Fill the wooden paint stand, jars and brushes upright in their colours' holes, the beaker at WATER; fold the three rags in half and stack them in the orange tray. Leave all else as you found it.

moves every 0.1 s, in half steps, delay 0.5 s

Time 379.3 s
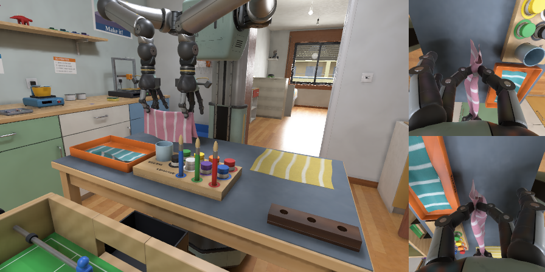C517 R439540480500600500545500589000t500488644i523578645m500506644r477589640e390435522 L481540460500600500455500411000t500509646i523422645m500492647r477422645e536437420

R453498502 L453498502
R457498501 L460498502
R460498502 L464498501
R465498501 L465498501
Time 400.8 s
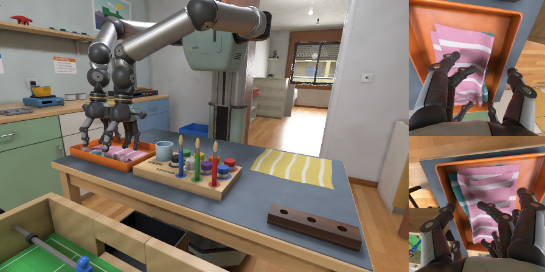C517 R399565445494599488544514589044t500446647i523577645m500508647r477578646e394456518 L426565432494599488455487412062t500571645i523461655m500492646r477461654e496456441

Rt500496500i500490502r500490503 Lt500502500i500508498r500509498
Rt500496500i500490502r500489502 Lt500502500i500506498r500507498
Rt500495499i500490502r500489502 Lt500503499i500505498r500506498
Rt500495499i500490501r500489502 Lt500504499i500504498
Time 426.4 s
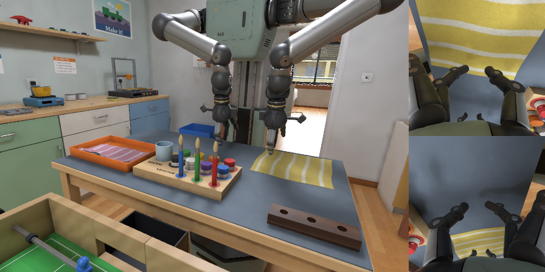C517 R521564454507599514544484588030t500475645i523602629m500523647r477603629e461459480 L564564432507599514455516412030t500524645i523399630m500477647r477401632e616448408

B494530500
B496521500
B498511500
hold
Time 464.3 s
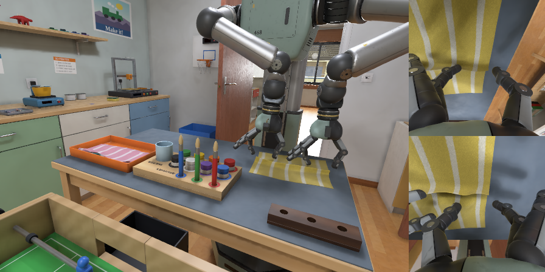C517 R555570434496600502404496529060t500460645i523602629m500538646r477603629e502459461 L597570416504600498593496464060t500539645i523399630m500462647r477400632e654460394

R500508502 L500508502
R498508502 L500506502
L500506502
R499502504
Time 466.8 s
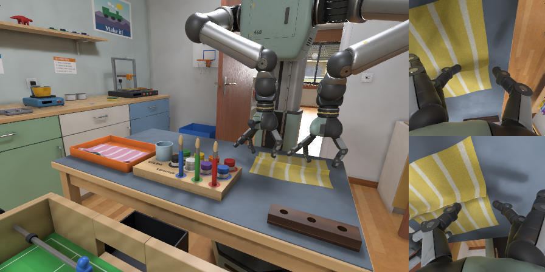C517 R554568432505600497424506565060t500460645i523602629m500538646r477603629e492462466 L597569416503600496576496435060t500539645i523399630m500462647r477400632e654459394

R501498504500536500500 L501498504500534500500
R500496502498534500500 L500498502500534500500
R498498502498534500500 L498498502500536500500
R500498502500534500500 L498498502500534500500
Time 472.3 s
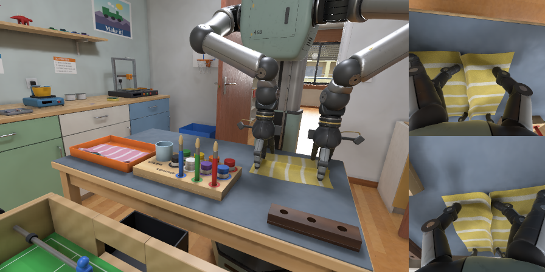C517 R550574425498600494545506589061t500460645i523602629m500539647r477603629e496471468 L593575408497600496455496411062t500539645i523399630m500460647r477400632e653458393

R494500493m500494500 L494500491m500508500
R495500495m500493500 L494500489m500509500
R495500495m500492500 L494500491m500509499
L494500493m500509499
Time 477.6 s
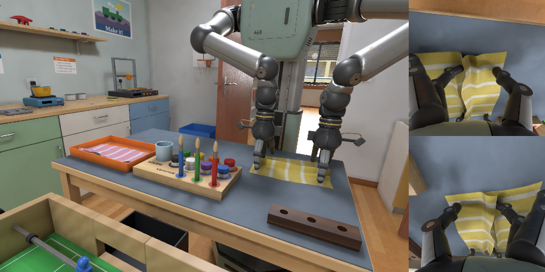C517 R549574423498600495545506589059t500460645i523602629m500537647r477603629e497471467 L591575405497600496455495411054t500539645i523399630m500467646r477400632e651457392

R499500504500502500500t500508500m500492500 Lm500497501
R499500506t500511500m500489500 Lm500496501
R501500506502500500500t500512500m500488500e504494497 Lm500495501
R502500508t500512500m500487500 L501500504502500498500
R502500508502500500500t500505500m500491500 Lm500494500
R504500509502500498500t500506499i500499501m500493498r500499501 L501502504502500500500
R504498507t500502500i500501500m500498500r500499500 L501502504504500499500m500493500
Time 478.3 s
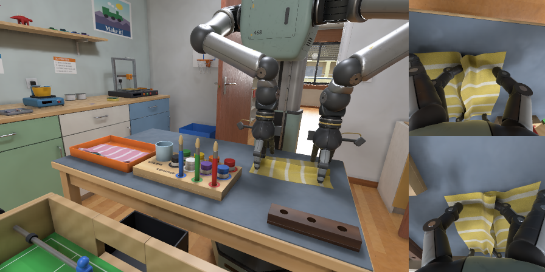C517 R549574424498600495545505589051t500465645i523602629m500534647r477603629e497471467 L591575405497600496455495411056t500539645i523399630m500466646r477400632e651457392

R504498509502500500500t500505500m500496500r500500499 Lm500493501
R502498510t500505498i500499501m500493498r500499501 L501500504504500497500m500493501
R504498509502500498500t500501500i500499500m500499500r500501499 Lm500493501
R504498509502500498500t500502499m500497499 L501500504502500498500
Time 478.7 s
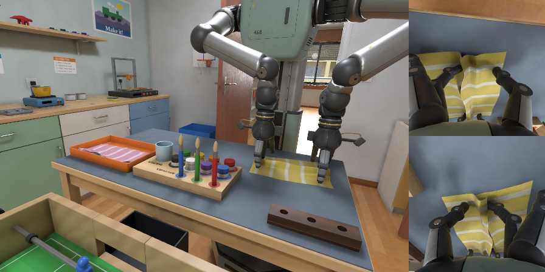C517 R550574425499600497545503589029t500476645i523602629m500522647r477603629e497471467 L591575405498600497455496411057t500539645i523399630m500465646r477400632e651457392

R502498510t500507498i500499501m500491497r500497503 L501500504502500500500m500494501
R502498508502500500500t500500501i500503497m500500501r500501500 L499500504502500500500
R502500508504500499500t500499501m500503502 L501502504502500500500
R504500507
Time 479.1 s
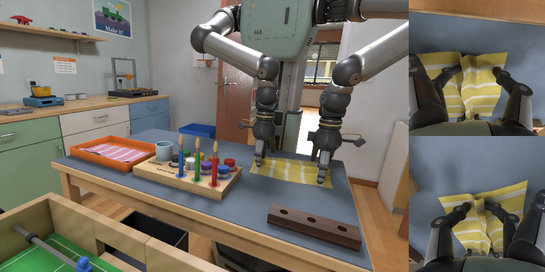C517 R551574426499600498545502589018t500481644i523602630m500516646r477602629e497471467 L591575405500600500455500410060t500539645i523399630m500462646r477400632e650457392

R504498507502500498500i500503498 L501502504502502500500m500497500
R502498508m500501500 Lt500498500i500499499m500502500r500498498
Ri500504497 Lt500493499i500501500m500510498r500499499
Ri500502498 Lt500488498i500503503m500519497r500502502
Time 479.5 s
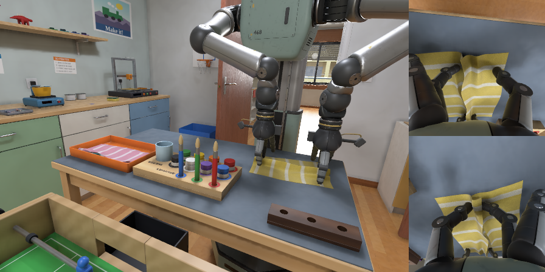C517 R551574428500600500545500589013t500483644i523599632m500513645r477602630e496471467 L591575405500600501456501410062t500540645i523399630m500460647r477400632e650457392

Lt500484498i500506504m500522496r500505504
Ri500501499 Lt500487498i500506505m500512498r500506505
R501498504 Lt500490499i500506505m500504500r500506504
Lt500494500i500505504m500499501r500504503
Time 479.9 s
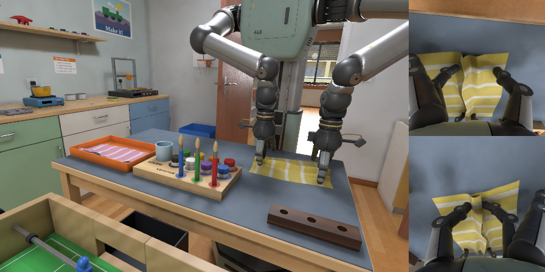C517 R552574429501600501545499589018t500481645i523601631m500517647r477603629e496472467 L591575405500600502455502411063t500540645i523399631m500460647r477401632e650457392

Rt500499500 L498500502t500502501i500501500m500493502r500498498
L498500500t500512502i500492494m500483503
L498500498t500518501m500478502r500489491
L497500496t500519501i500491493r500490492
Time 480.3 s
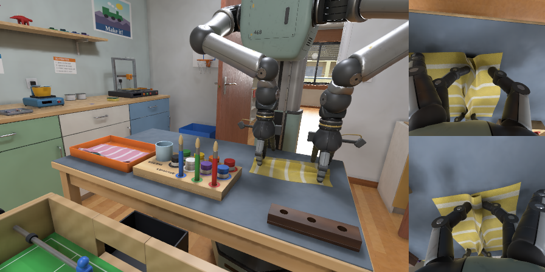C517 R552574429501600501545499589018t500481645i523601631m500517647r477603629e496472468 L591575405500600502455502411032t500529643i523406636m500480644r477406636e650457392

L495502495t500519501i500496497m500487500
Rt500501500 L495502495t500517500i500496497m500492499
Lt500516500i500496496m500497500r500497497
Lt500515500m500501500
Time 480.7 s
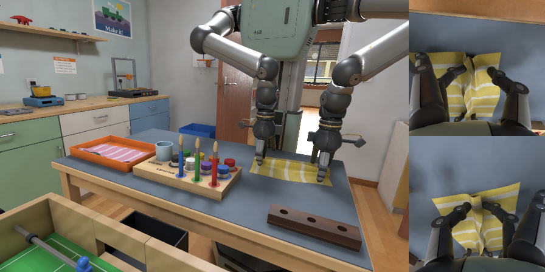C517 R552574429501600501545499589019t500480645i523602630m500517647r477603629e496472467 L591575405500600502455502411043t500530644i523407637m500470646r477410639e649457392

Li500496496
Lt500505500i500497497m500504500r500493494
Lt500492500i500499499m500513499r500495496
Lt500483499i500502502m500523497r500499499
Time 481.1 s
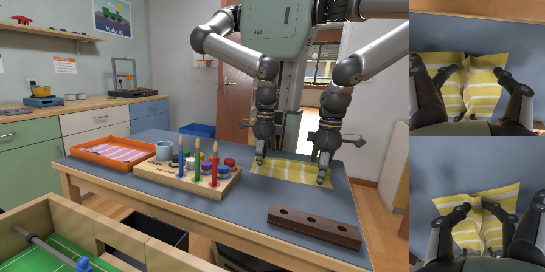C517 R552574429501600501545499589019t500480645i523602630m500517647r477603629e496472467 L591575405500600502455502411072t500543645i523401632m500454646r477403634e649457391

Lt500481498i500505504m500522496r500504503
L501500504498500500500t500484499i500506504m500512498r500506505
L503498505494500501500t500496500i500502501m500490502r500501500
L501496506493500504500t500504501i500492494m500483503r500491493
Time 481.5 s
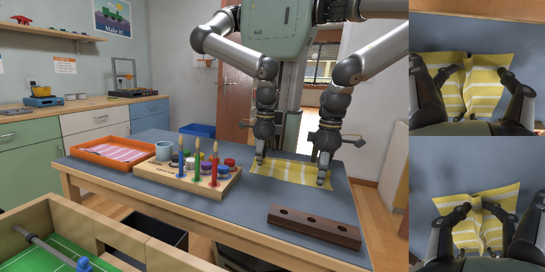C517 R552574429501600501545499589019t500481645i523602630m500517647r477603629e496472467 L591575404500600502455502411075t500549645i523401632m500457647r477403634e649457391

L498496502493500504500t500511501i500490492m500482502r500490492
Lt500511501m500484501r500492493
Lt500507500m500486500
L498498502t500504500m500487501r500498498
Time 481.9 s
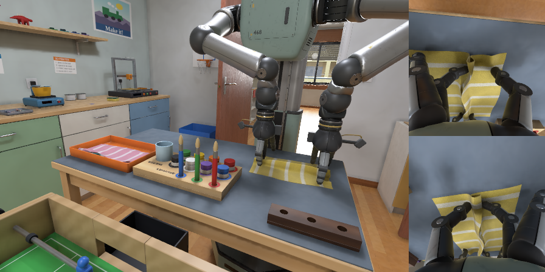C517 R552574429501600501545498589018t500481645i523602630m500517647r477603629e496472467 L591575404500600500455500411039t500535644i523408637m500478644r477408638e649457391

Li500499499m500488501
Lm500490500r500497498
Lr500496496
Lr500498498
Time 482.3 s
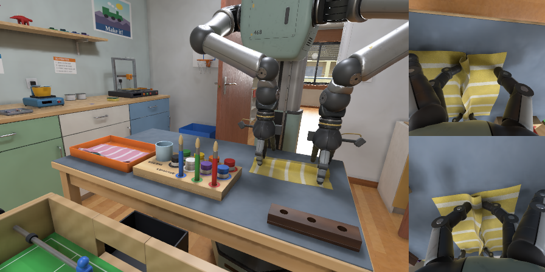C517 R552574429501600501545499589018t500481645i523602630m500517647r477603629e496472467 L591575404498600496455496411065t500544645i523399630m500462646r477399631e651457392

Lm500496500
Lm500498500
Lm500499500
Lm500500501
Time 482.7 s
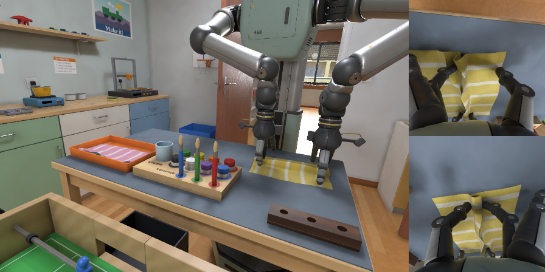C517 R552574429501600501545499589018t500481645i523602630m500517647r477603629e496472468 L590575404498600497455496411075t500546645i523398629m500453647r477399631e651457392

L500500502m500501501
L500502500498500500500m500502501
L500502498m500502500
L497502496m500504500
L496502493
L496502491m500506500
L494502491m500508501
L494500491m500510501
L494500489m500512501
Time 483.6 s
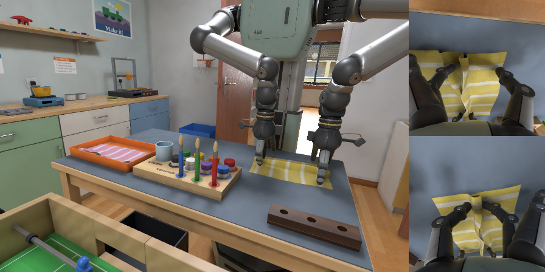C517 R552574429501600501545499589018t500481645i523602630m500517647r477603629e496472468 L590575404498600497455496411078t500546645i523398629m500451647r477398629e650457392

L494502489m500513500
Lm500514500
L494500493m500515500
Lm500514500
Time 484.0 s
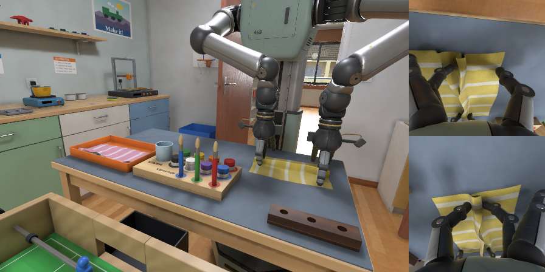C517 R552574429501600501545499589018t500481645i523602630m500517647r477603629e496472467 L590575403498600497455497411080t500546645i523398629m500448646r477398629e650457392

Lm500513500
hold
hold
hold
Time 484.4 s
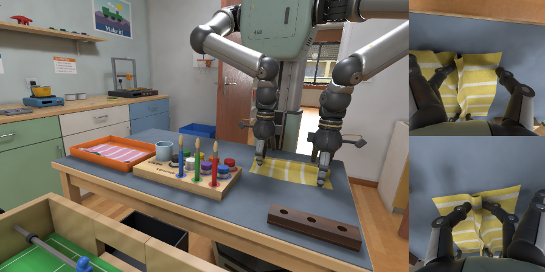C517 R552574429501600501545499589018t500481645i523602630m500517647r477603629e496472467 L589575401499600498455497411078t500546645i523398629m500451646r477398629e649457391

hold
Lm500507501
L498498500
L499494504495500503500
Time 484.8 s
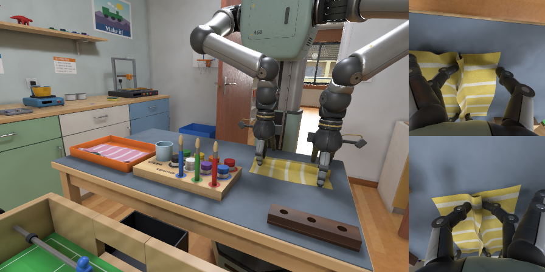C517 R552574429501600501545499589018t500481645i523602630m500517647r477603629e496472467 L589575401498600497455497411071t500546645i523398629m500458646r477398629e649457391

L502492508m500505500
L505494513496500501500
L505494515m500495500
L505496515m500493500
L505498513m500493500
L504502511
L504502509
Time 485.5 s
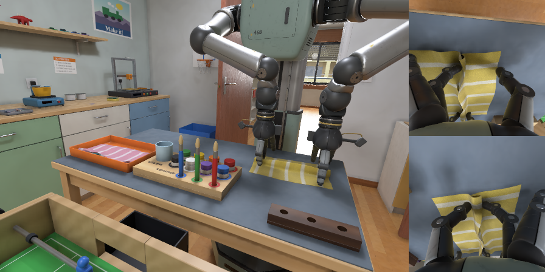C517 R552574429501600501545498589018t500481645i523602630m500517647r477603629e496472467 L590574402497600495455494411066t500546645i523398629m500463647r477398629e650457392

L501502506
L499504504
hold
Lm500499500
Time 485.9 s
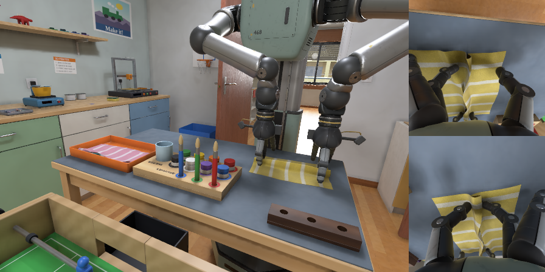C517 R552574429501600501545499589018t500481645i523602630m500517647r477603629e496472467 L591574404497600494455494411072t500546645i523398629m500457647r477398629e652457392

L498502502
Lm500498500
hold
hold
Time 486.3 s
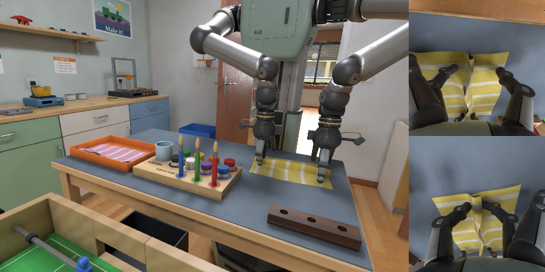C517 R552574429501600501545499589018t500481645i523602630m500517647r477603629e496472467 L591574405498600495455494411072t500546645i523398629m500457647r477398629e652458392

L498502502
L498502500
L498502498m500498501
L497502495
L495502495
L494502493
L494502493
L494502493m500503501
L494502491m500506501
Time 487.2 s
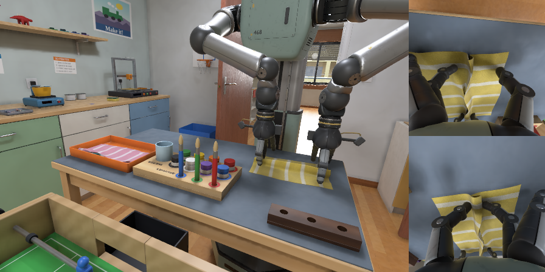C517 R552574429501600501545499589018t500481645i523602630m500517647r477603629e496472468 L591575405498600495455495411074t500546645i523398629m500455646r477398629e651458392

L494502491m500508501
L494502491m500511501
L494502491m500513500
L494502491m500515500
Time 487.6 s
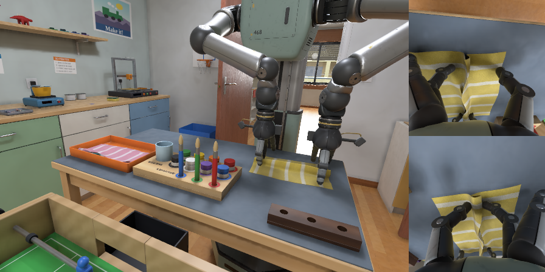C517 R552574429501600501545499589018t500481645i523602630m500517647r477603629e496472468 L590575403498600496454495411079t500546645i523398629m500450646r477398629e651458392

Lm500516500
Lm500515500
Lm500514500
hold
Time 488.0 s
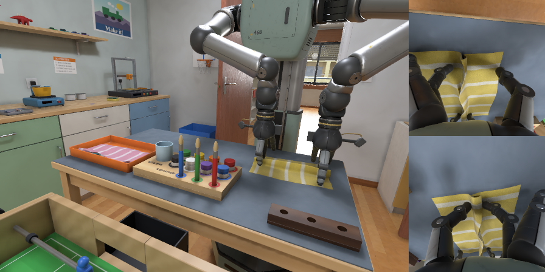C517 R552574429501600501545499589018t500481645i523602630m500517647r477603629e496472467 L590575402498600496455495411081t500546645i523398629m500447647r477398629e650458392

Lm500511500
Lm500509500
hold
L500500500m500508500
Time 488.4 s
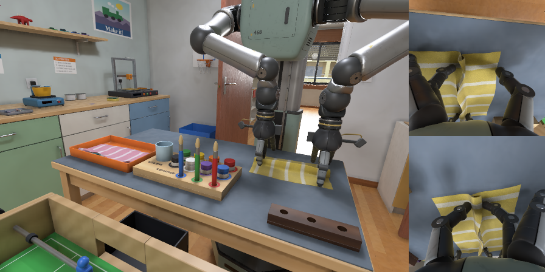C517 R552574429501600501545499589018t500481645i523602630m500517647r477603629e496472467 L589575401498600496455495411075t500546645i523398629m500454646r477398629e650458392

L501498504m500507500
L504496509
L505494513m500502500
L508494517m500496501
L508496517m500493500
L505502513m500493500
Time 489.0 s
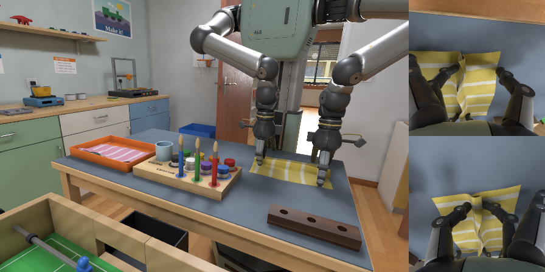C517 R552574429501600501545499589018t500481645i523602630m500517647r477603629e496472467 L589575401498600495455495411069t500546645i523398629m500460646r477398629e650458392

L502504510
L501504506
L501504504m500497500
hold
